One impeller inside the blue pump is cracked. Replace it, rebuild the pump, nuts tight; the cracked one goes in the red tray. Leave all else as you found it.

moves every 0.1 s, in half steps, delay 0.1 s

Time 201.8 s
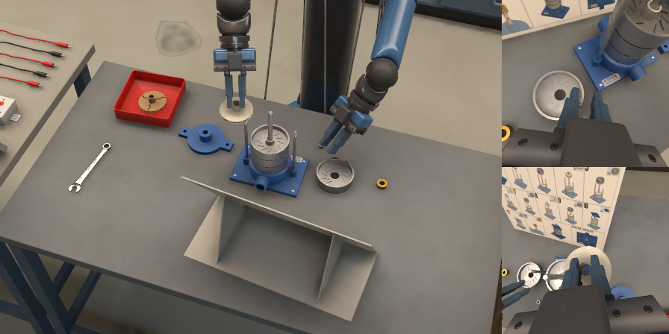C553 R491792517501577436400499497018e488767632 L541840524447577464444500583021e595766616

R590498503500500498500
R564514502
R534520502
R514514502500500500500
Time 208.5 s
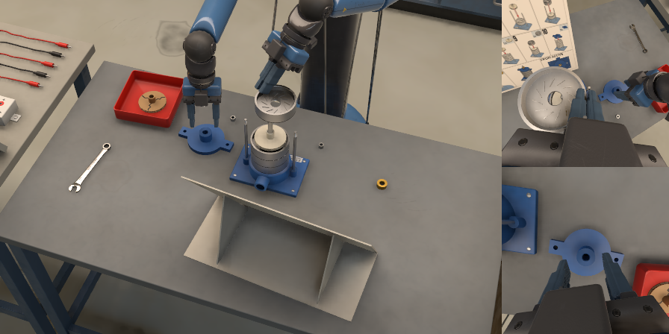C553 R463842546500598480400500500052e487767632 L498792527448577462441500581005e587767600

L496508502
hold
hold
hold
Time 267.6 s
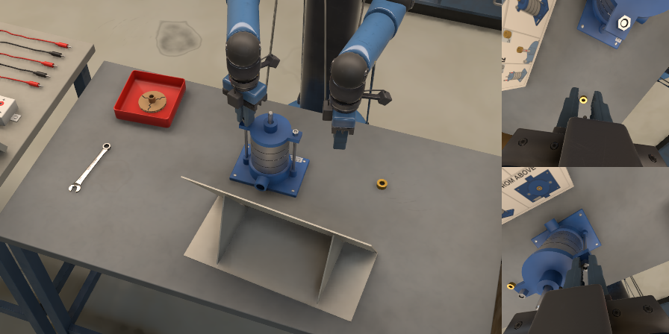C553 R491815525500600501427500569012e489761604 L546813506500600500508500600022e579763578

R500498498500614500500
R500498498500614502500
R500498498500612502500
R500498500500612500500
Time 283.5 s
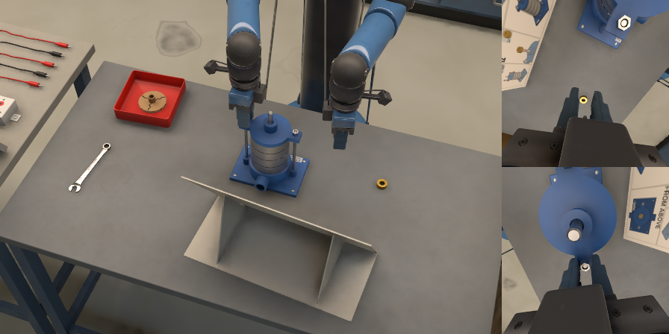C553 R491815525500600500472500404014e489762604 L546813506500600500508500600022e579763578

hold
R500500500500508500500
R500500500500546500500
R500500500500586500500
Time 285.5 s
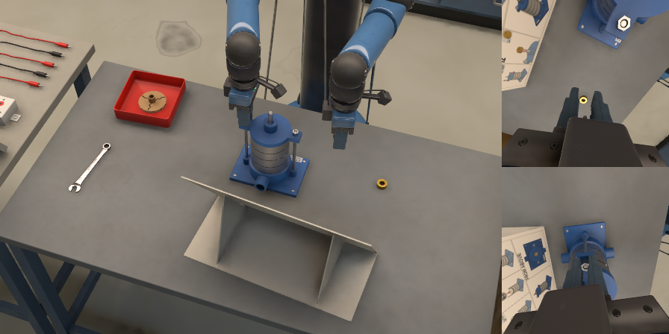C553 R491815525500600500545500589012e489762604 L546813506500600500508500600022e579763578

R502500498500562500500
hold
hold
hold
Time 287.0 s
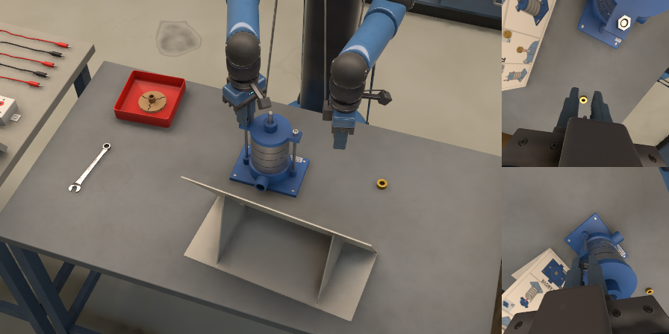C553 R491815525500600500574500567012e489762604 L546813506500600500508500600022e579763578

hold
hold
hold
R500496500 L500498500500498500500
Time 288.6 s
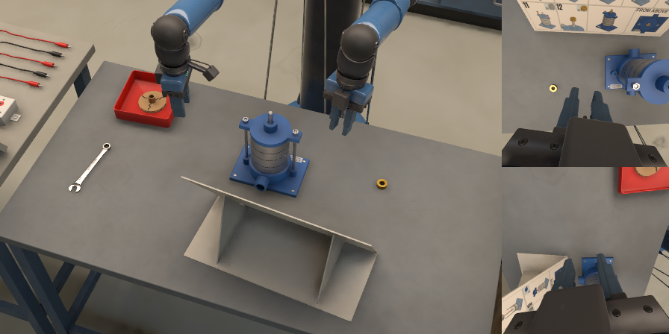C553 R447802525501600500502500600036e474758599 L545799505491598482412500547022e582765585

R396482501500426502500 L500492500498486502500
R396482501500426502500
R396482501500428500500
R396480501500432500500
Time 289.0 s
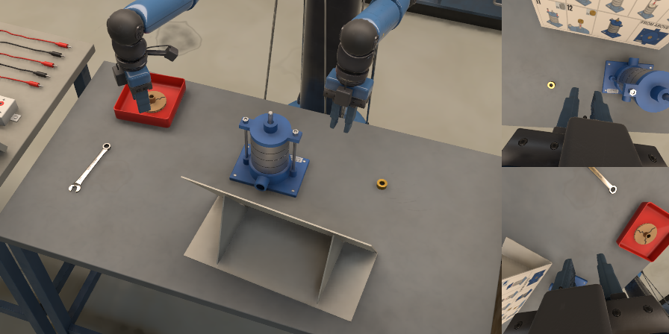C553 R427799525501600500454500589036e466754595 L545798505491598481409500541022e583765585

R396480501500436502500
R398482501500440502500 L500498500
R400482501500448502500
R408482501500458500500
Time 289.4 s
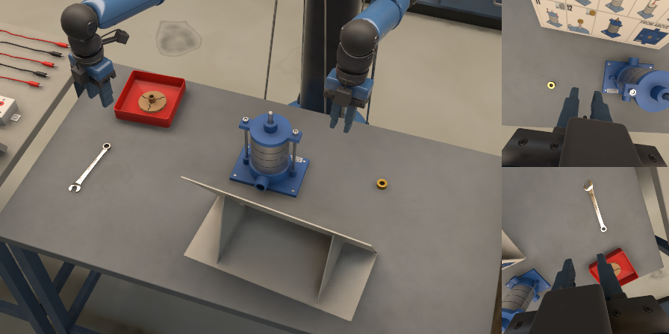C553 R404795525500600501419500558036e453746589 L545798505491598481409500541022e583765585

R430486501500472500500 L500500500
R456490500498484502500
R482494500
R496496500500498502500
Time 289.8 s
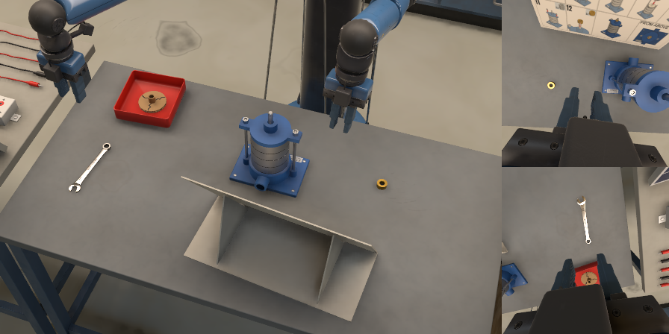C553 R390793525500600500409500541036e443736585 L545798505491598481409500541022e582765585

R502500502
hold
L500500500
R500506500e500506500 L500506500e500506500
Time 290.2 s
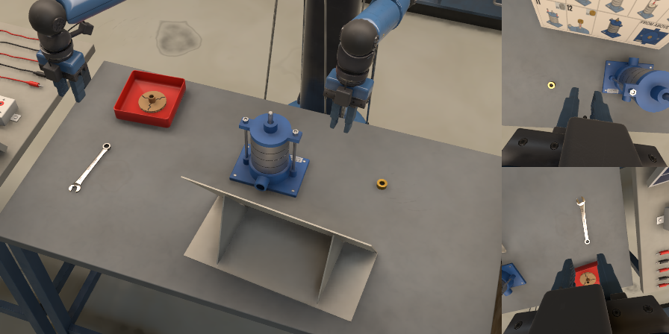C553 R390793525500600500409500541036e443736585 L545798505491598481409500541022e582765585

R500516500e500516500 L500516500e500516500
R500526500e500528500 L500526500e500528500
R500536500e500536500 L500536500e500536500
R500544500e500540500 L500544500e500540502
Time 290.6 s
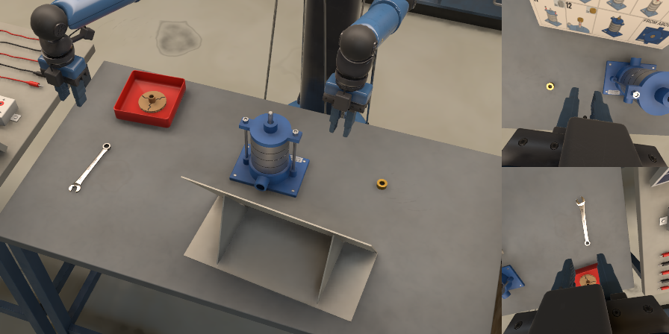C553 R390799525500600500409500541036e443742585 L545804505491598481409500541022e582771585

R500550500e500540500 L500550500e502540502
R500544500e500540500 L500546502e500540502
R500538500e500540500 L500538502e500540500
R500536500e500540500 L500536500e500540500
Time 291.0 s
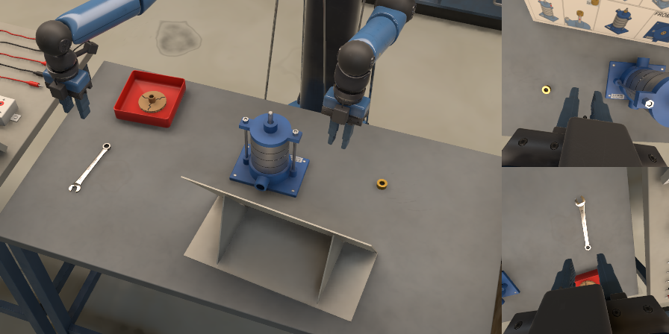C553 R390808525500600501409500541036e443749585 L545813505491598481409500541022e583778585

R500540500e500540500 L502540500e500540500
R500540500e500540500 L502542500e500540500
R500538500e500540500 L500538500e500540500
R500538500e500540500 L500538500e500540500
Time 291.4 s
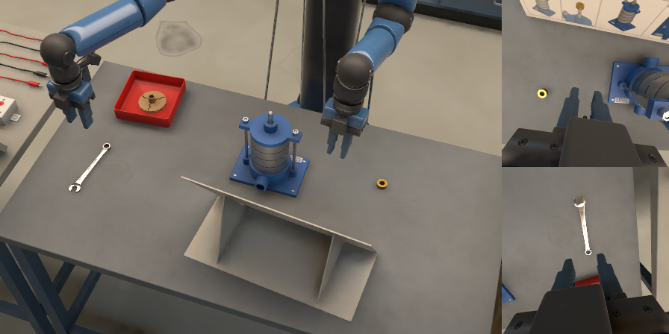C553 R390817525500600500409500541036e443758585 L545822505491598481409500541022e583787585

R500540502e500540500 L500540502e500540500
R500538502e500540500 L500538502e500540500
R500536500e500540500 L500536500e500540498
R502540500e500540500 L500540500e500540500
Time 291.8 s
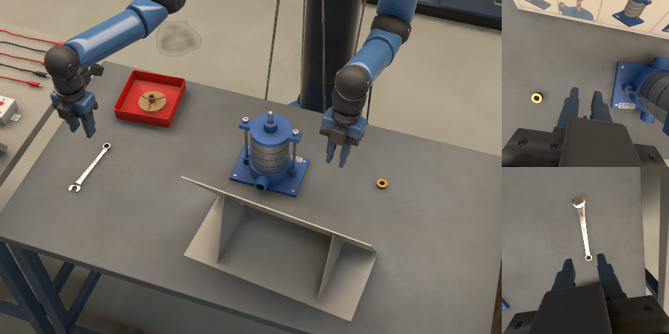C553 R390826525500600501409500541036e443767585 L545831505491598481409500541022e583796586

R502540500e500540500 L500540500e500540500
R500538500e500540500 L500538500e500540500
R500538500e498540500 L500538500e500540500
R500538500e500540500 L500538500e500540500
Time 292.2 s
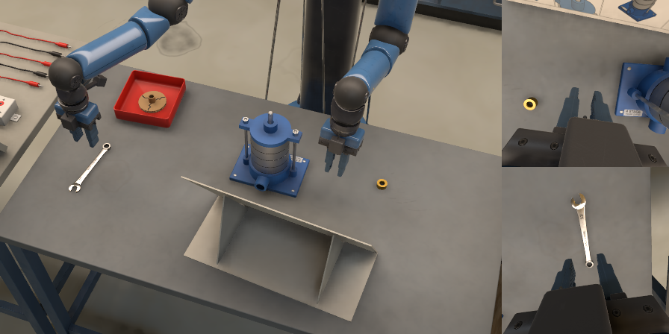C553 R390836525500600501409500541036e443778585 L545841505491598481409500541022e583807585

R500536500e500540500 L500536500e500540498
R500530500e498540500 L500530502e498540498
R500520500e498530500 L500520502e498530498
R500508502e500514500 L500508500e500514498
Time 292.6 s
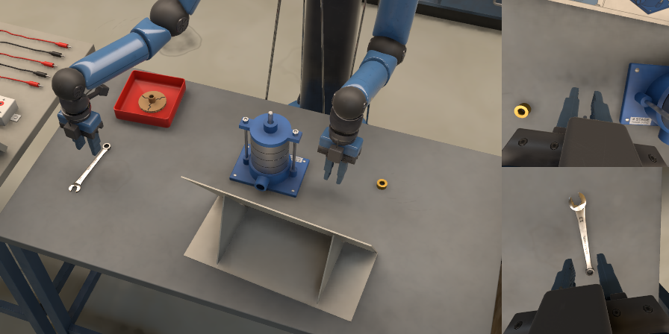C553 R390842525500600500409500541036e443786585 L545848505491598481409500541022e582815585

hold
hold
hold
hold
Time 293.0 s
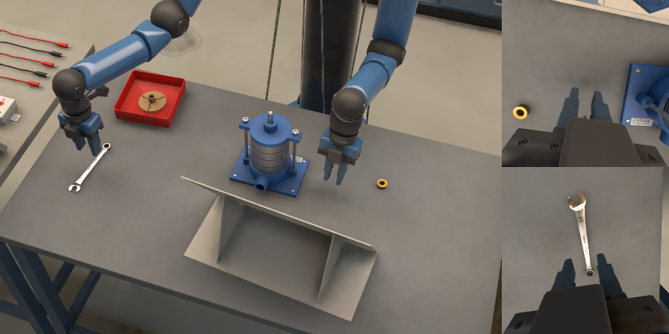C553 R390842525500600500409499541036e443786585 L545848505491598481409500541022e582815585

R500518500
R500538500500502500500
R498558498500504500500
R498566498
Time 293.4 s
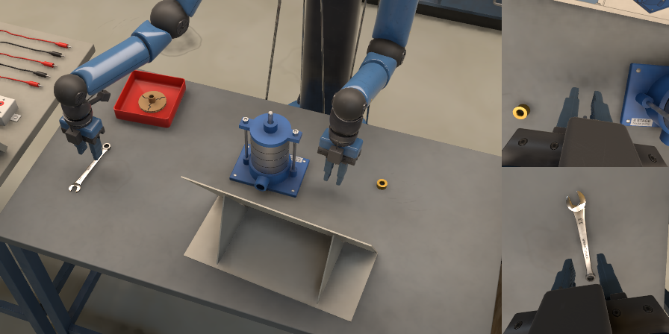C553 R390850525500600501410500543036e443785584 L545848505491598481409500541022e582815585

R498554500498502500500
R498532500498502500500
R500512500
R500502500
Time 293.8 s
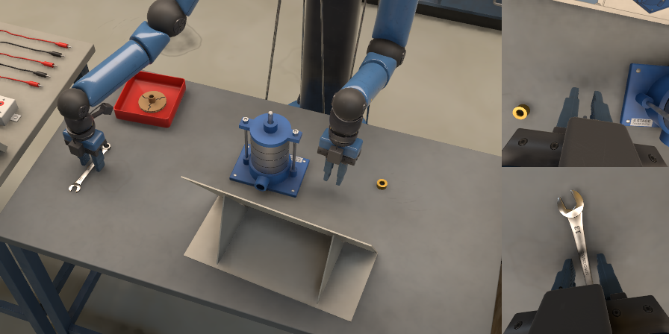C553 R390858525500600500410500544036e441784584 L545848505491598481409500541022e582815585

hold
R500502500500500500464
hold
hold
hold
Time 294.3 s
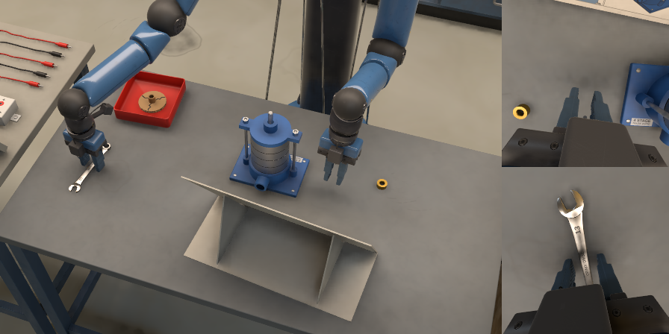C553 R390858525500600500410500544025e441784584 L545848505491598481409500541022e582815585

hold
hold
L500500500
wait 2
R500492500
R500480500
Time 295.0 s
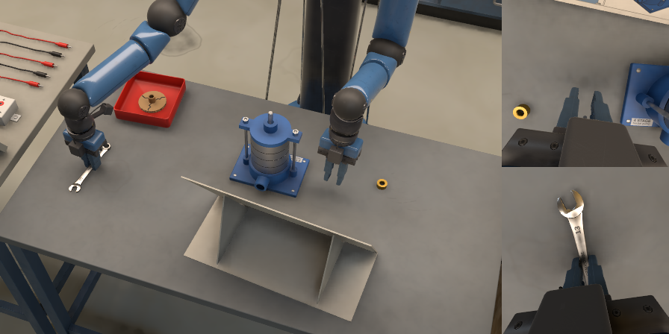C553 R390858525500600500410500544012e442784584 L545848505491598481409500541022e582815585

R500462500
R500452500
R500458500
R500472502
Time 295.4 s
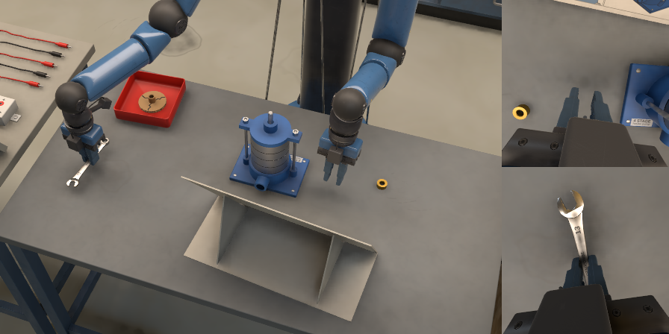C553 R389851525500600500410500544012e442785585 L545848505491598481409500541022e582815585

R500486500
R500496500
hold
hold
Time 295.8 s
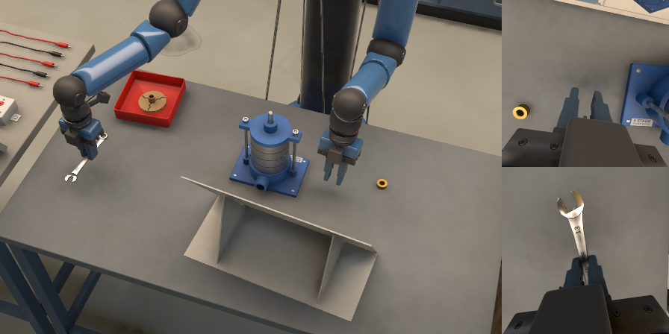C553 R390848525500600500410500544012e442786585 L545848505491598481409500541022e582815585

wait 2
R500492500 L500494500
R500482500e500484500 L500484500e500484500
R500472500e500470500 L500472500e500470500
R502464500e500462500 L502464502e500462500
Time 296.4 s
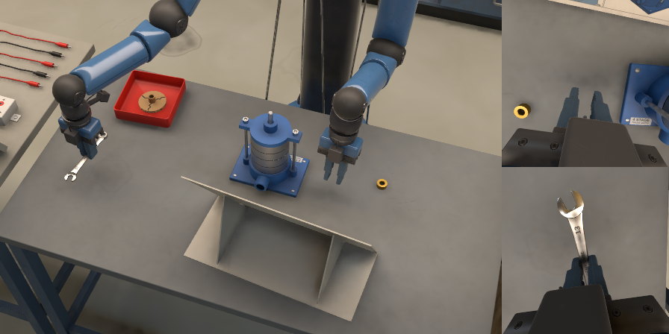C553 R389846525500600500410500544012e442784585 L545846505491598481409500541022e582814585

R502454502e500462500 L502456502e500460498
R500448502e500460500 L500448500e498458496
R500452500e500458500 L500450500e498458496
R500458500e500458500 L500458500e500460500
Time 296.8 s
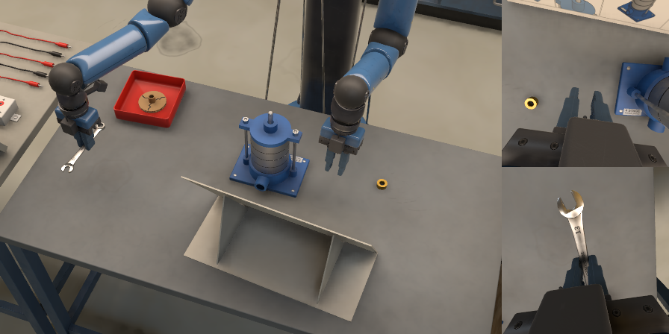C553 R390835525500600500410500544012e443773585 L545835505491598481409500541022e582803584

R500458500e500458500 L500462500e500460500
R500458500e500460500 L500460502e500460500
R500460500e500460500 L500460502e500460500
R500460500e500460500 L500460500e500460500
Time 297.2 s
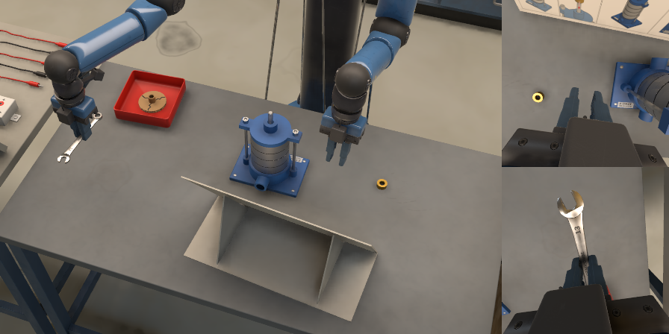C553 R390826525500600500410500544012e442764585 L545826505491598481409500541022e582794585

R500458500e500460500 L502460500e500460500
R500460500e500460500 L502460500e500460500
R500460502e500460500 L500460502e500460500
R500460502e500460500 L500460500e500460500
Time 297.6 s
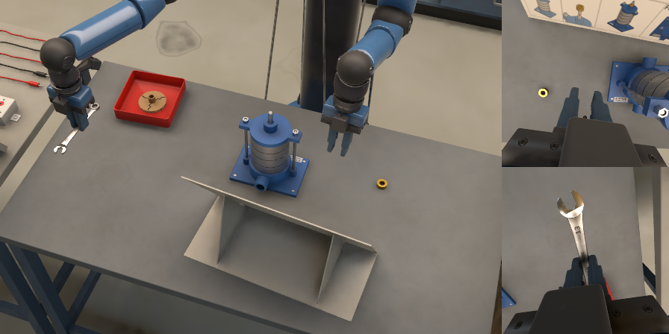C553 R390817525500600500410500544012e442755585 L545817505491598481409500541022e582785585

R502460500e500460500 L500462500e500460500
R502458500e500460500 L500460500e500460500
R500460500e500460500 L500460502e500460500
R500460500e500460500 L500460502e500460500
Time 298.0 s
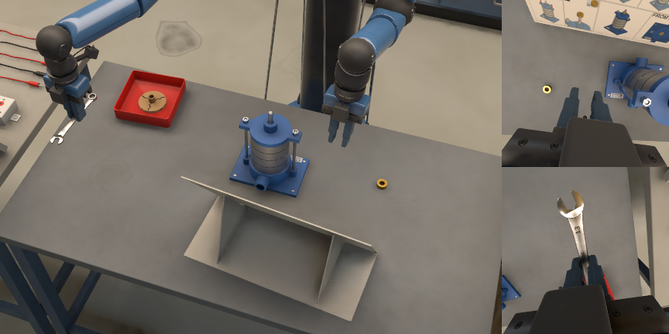C553 R390808525500600500410500544012e443746585 L545808505491598481409500541022e582776585

R500458500e500460500 L500460500e500460500
R500462502e500460500 L500464500e500460500
R500472502e500460500 L502472500e502460502
R500484500e500474500 L502484500e502474502
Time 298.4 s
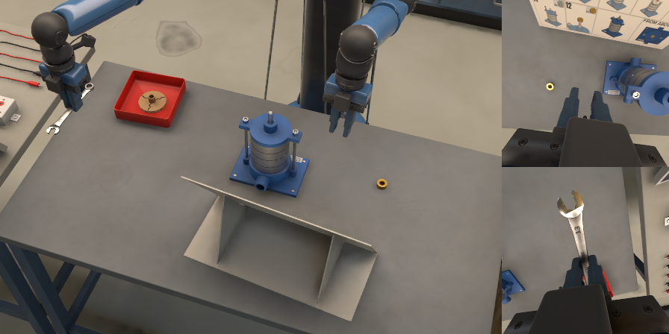C553 R389800525500600500410500544012e442737585 L545800505491598481409500541022e582767585

L500494500
hold
hold
hold
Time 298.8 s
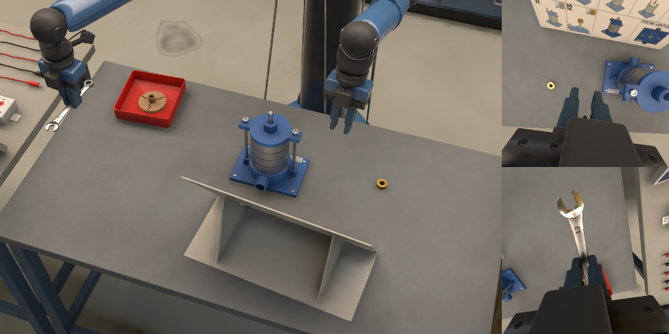C553 R390799525500600500410500544012e442736585 L545799505491598481409500541022e582766585

hold
hold
B504500500
B508500499
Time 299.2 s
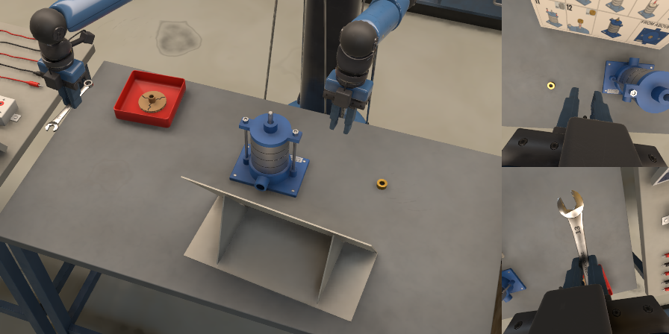C553 R389798525500600500410500544012e442736585 L545799505491598481409500541022e582766585

R500500498 B507500499
hold
hold
hold
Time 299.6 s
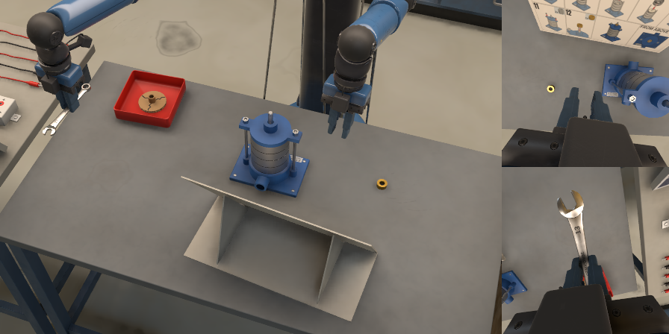C553 R388799522500600501410500544012e442736583 L544800502491598481409500542022e582766583

hold
hold
hold
hold
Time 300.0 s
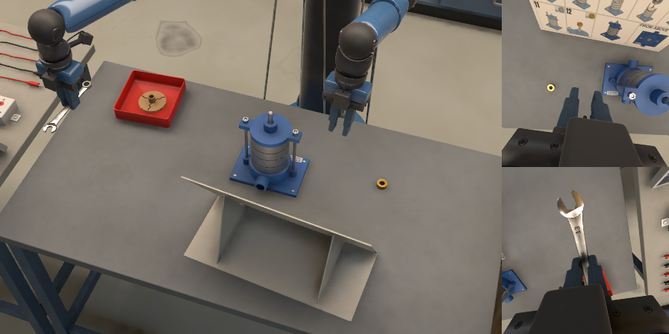C553 R389798523500600500410500544012e442736583 L544799503491598481409500542022e582766583

hold
hold
hold
R514492504500494500500 L514502500500498500500
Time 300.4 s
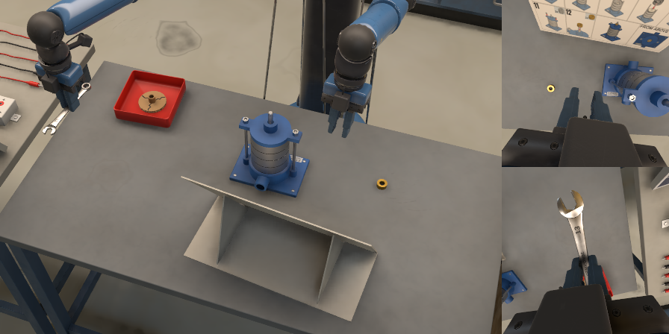C553 R389799522500600500410500544012e442736583 L544799502491598481409500542022e582766583

R532488502500484500500 L532506492498494500500
R560496502500466500500 L556512484496488502500
R586506501500448500500 L576518477496482502500
R596516501500438500500 L588522475494478502500
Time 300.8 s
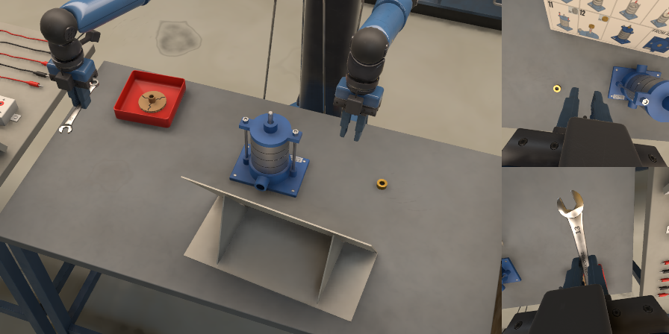C553 R401798523500600500402500520012e450745586 L555802499492597478406500533022e585767585

R592518501500432500500 L594522473492474502500
R586518503500428500500 L594522473492470500500
R580520503500428498500 L592520473492470500500
R576520501500428498500 L592520473492470500500
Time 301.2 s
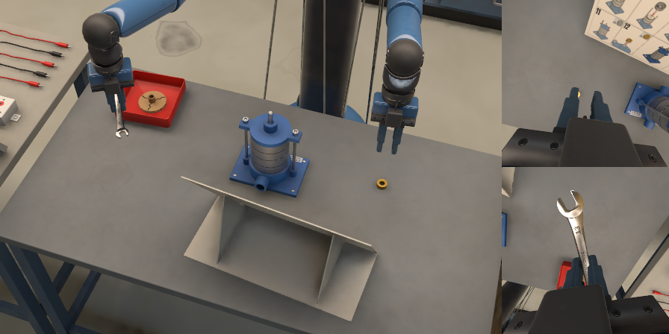C553 R420802524500600500406500466012e462753592 L576807493496596472401499513022e588767587

R574520501500428500500 L592522473492472500500
R576522501500430500500 L590522475494476498500
R580522501500430500500 L584518477494478498500
R582522501500428500500 L562514482496486498500
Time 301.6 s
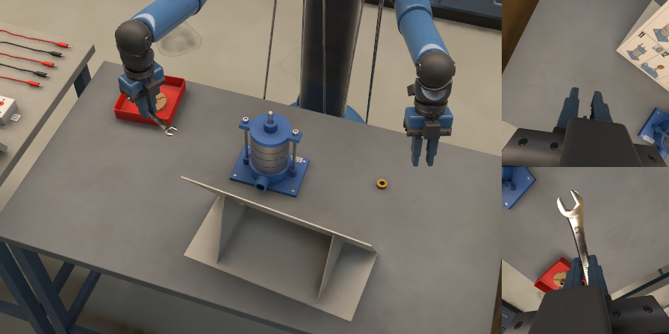C553 R435807524500600500432500426012e468757595 L593811488501595467400500496022e590767587

R584524501500430498500 L540508488498492498500
R588526501500434498500 L518502494
R586526503500442500500 L504500500
R566520503500460500500
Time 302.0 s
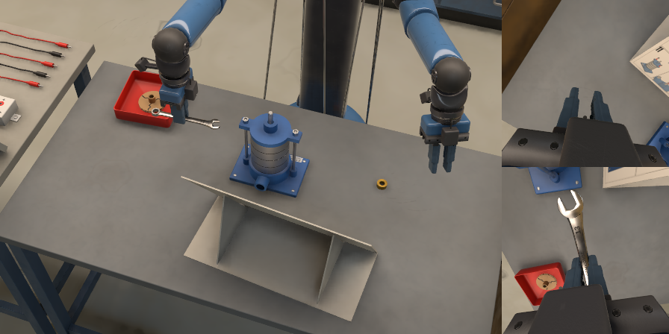C553 R455812524500600500479500402012e476761600 L601813486504594466401500490022e591767585

R544512502500478498500
R522506500500492498500
hold
hold
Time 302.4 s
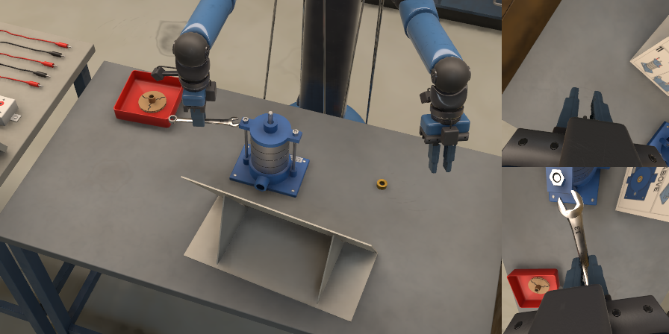C553 R463815524500600500494500400012e480762602 L601813486504594466401500490022e591767585

hold
hold
R500498502
hold
hold
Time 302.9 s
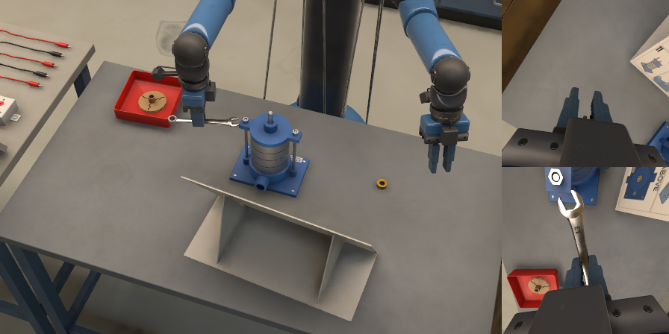C553 R463815524500600500493500400012e480762602 L601813486504594466401500490022e591767585

hold
R506500500500498500500
R516500502
R520500502
R522500502500498500500 L502498502
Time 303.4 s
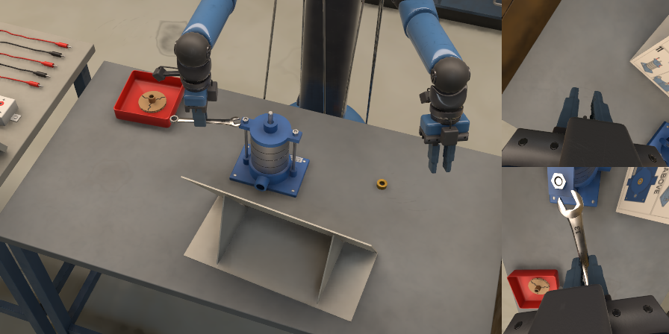C553 R464815524500600500494500400012e481762602 L601813486504594466401500490022e591767585

R522500504
R524500504500498500500
R512498502
hold
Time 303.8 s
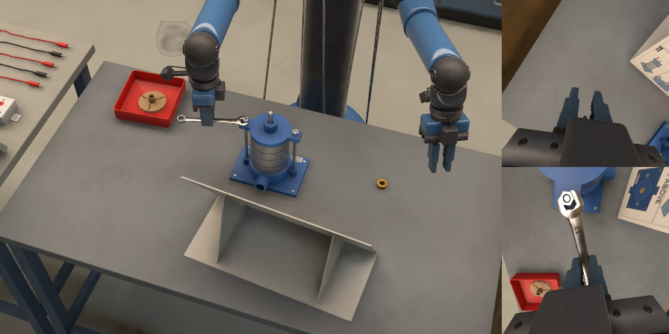C553 R468815525500600500495500400012e482763604 L601813486504594466400500490022e591767585

hold
R500500500
R500500500500502498500
R500500506500508500500 L500500500
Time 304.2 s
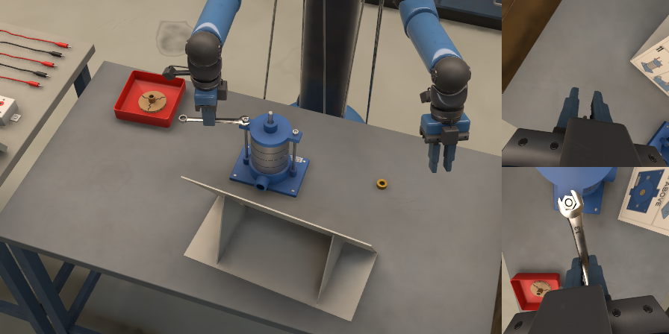C553 R469815525500600500496500400012e482763604 L601813486504594466401500490022e591767585

R500498512500518500500
R504498524500534500500
R506498534500546500500
R512498538500554500500
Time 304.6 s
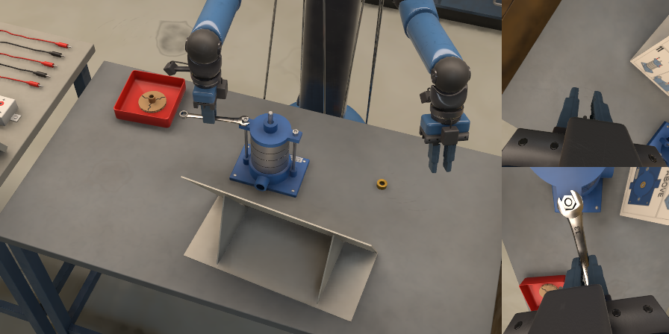C553 R469815529500600500477500403012e483764609 L601813486504594466400500490022e591767585

R516498538502556500500
R520498536502556500500
R524498534502556498500
R528498532500556498500
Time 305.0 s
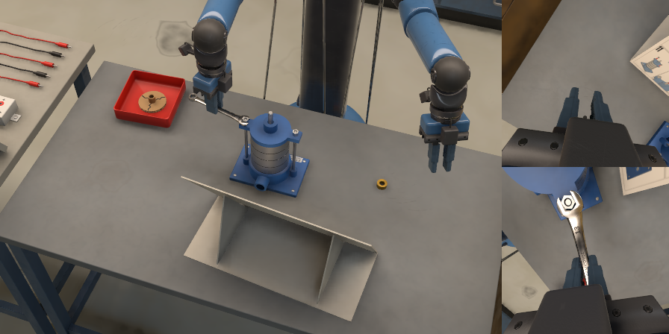C553 R473815537499600500439499421012e485766617 L601813486504594466400500490022e591767585

R532498530500556498500
R536498526500556498500
R538498522500556498500
R540498518500556498500
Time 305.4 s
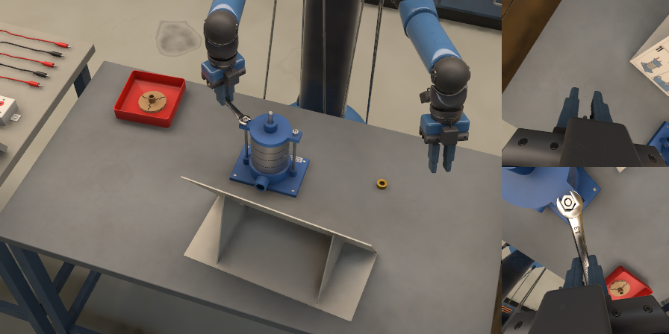C553 R479815543499600500415499448012e486767622 L601813486504594466400500490022e591767585

R542498514500556498500
R544498508500556498500
R544498504500556498500
R546498500500558498500
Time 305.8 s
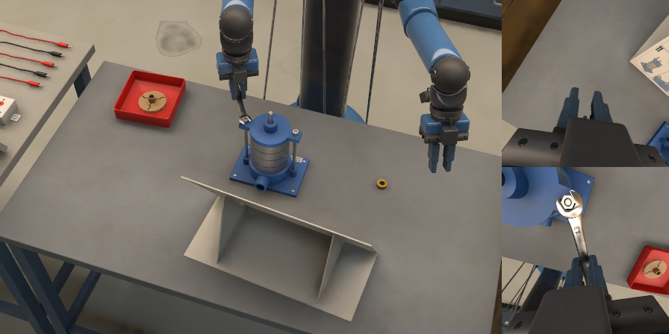C553 R487815546499600500401499487012e487768625 L601813486504594466400500490022e591767585

R546498496500558498500
R546498490500558498500
R544498486500558498500
R544498480500558498500
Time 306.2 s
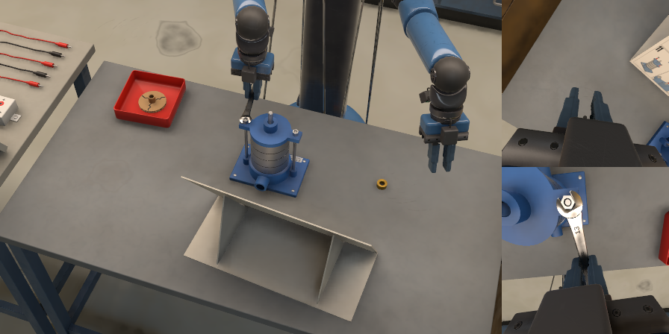C553 R496815546499600501404499529012e489768624 L601813486504594466401500490022e591767585

R542498476498560498500
R540498470498560498500
R538498466498560498500
R534498464498558498500
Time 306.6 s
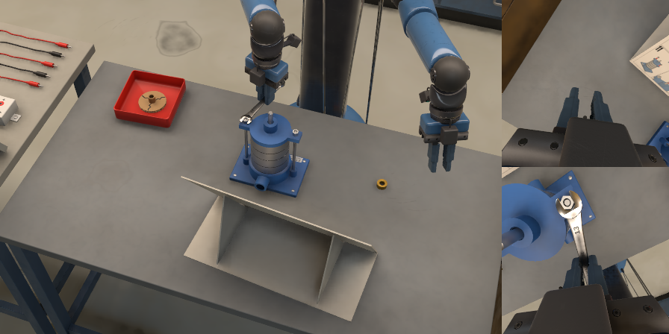C553 R505815541499600501428498569013e491766617 L601813486504594466401500490022e591767585

R528498462498554498500
R522498468496544498500
R514498474496532498500
R510498482496520498500
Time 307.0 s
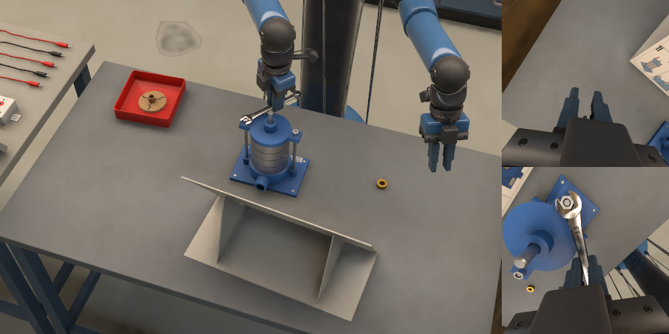C553 R509815537499600502451498587013e492765613 L601813486504594466400500490022e591767585

hold
hold
R502498494496500498500
R500498500498492498500
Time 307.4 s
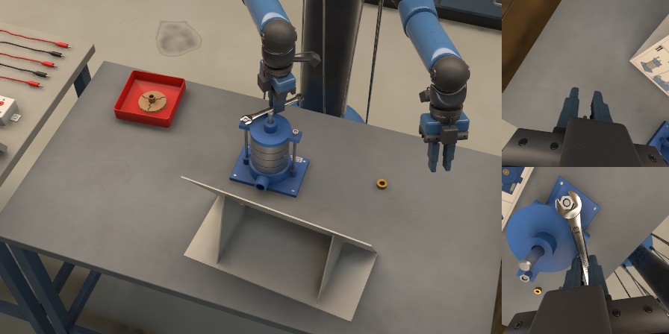C553 R510815536499600501455499590013e493765612 L601812486504594466400500490022e591767585

R504498508498490498500
R508500516498490500500
R518498524500492500500
R524496528500494500500
